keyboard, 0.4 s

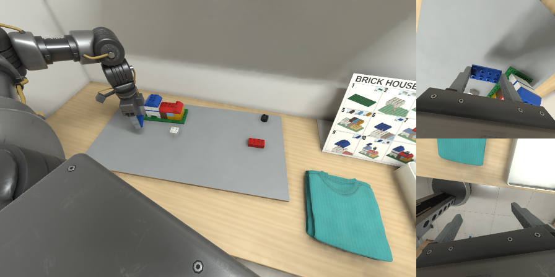R 486 321 -69, 0 100 0, 100 0 10, 110. L -278 513 513, 0 100 0, -15 0 99, 63. Base. Head 32 51. Camera 606, 0 78 63, 100 0 0

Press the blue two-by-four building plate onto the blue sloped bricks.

L> d20 r39 w69 e7 x10
